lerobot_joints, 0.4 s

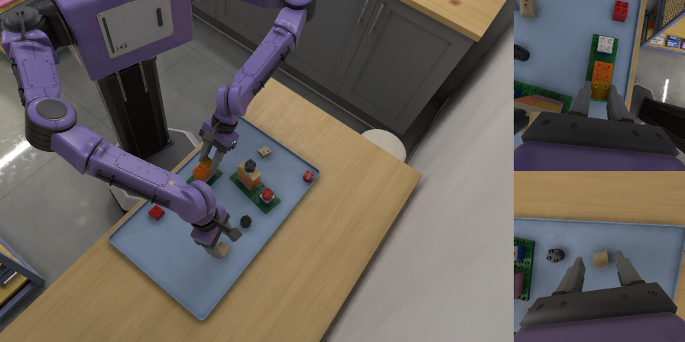R joints 94 18 67 57 86 63 -10, 691 -105 66, 30 18 -94, 50 -87 0, 56. L joints 98 33 70 108 78 54 -16, 471 -3 78, 12 -43 -89, -96 -27 -1, 31. Torso joints 780. Base. Camera 942 -298 1030, -34 36 -87, 59 80 10
{"right_j1.pos": 94.0, "right_j2.pos": 18.2, "right_j3.pos": 67.3, "right_j4.pos": 57.4, "right_j5.pos": 85.6, "right_j6.pos": 63.5, "right_j7.pos": -9.7, "right_grip.pos": 60, "left_j1.pos": 98.1, "left_j2.pos": 33.5, "left_j3.pos": 69.6, "left_j4.pos": 107.9, "left_j5.pos": 78.0, "left_j6.pos": 54.0, "left_j7.pos": -16.2, "left_grip.pos": 33, "t1.pos": 780.3, "forward.pos": 0.0, "left.pos": 0.0, "turn_left.pos": 0.0}

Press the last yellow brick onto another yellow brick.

{"right_j1.pos": 92.0, "right_j2.pos": 17.3, "right_j3.pos": 67.2, "right_j4.pos": 55.8, "right_j5.pos": 85.5, "right_j6.pos": 62.1, "right_j7.pos": -9.7, "right_grip.pos": 60, "left_j1.pos": 98.4, "left_j2.pos": 33.2, "left_j3.pos": 69.6, "left_j4.pos": 107.9, "left_j5.pos": 78.2, "left_j6.pos": 54.7, "left_j7.pos": -16.3, "left_grip.pos": 0, "t1.pos": 779.2, "forward.pos": -0.1, "left.pos": 0.0, "turn_left.pos": 0.0}
